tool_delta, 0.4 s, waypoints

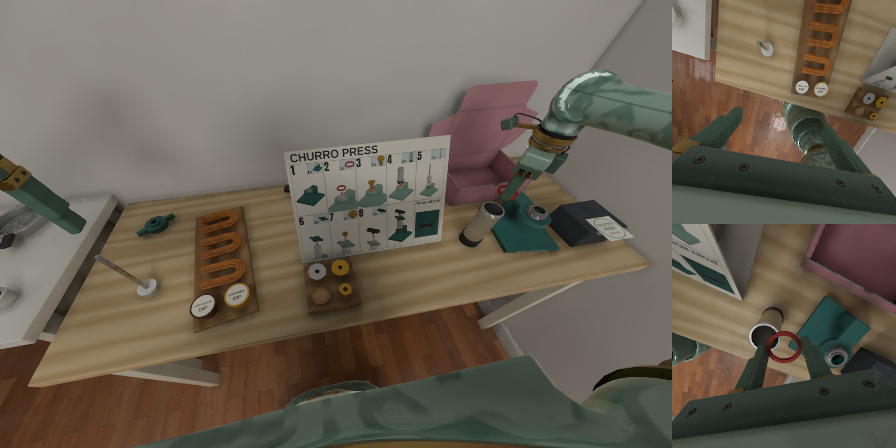R 431 381 414, -1 100 -1, 67 2 74, 46. L -377 210 155, 0 100 0, 97 0 25, 110. Base. Camera 1368, 0 78 62, 100 0 0

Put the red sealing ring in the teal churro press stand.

R423583530499500500497 L500500500 B500500500
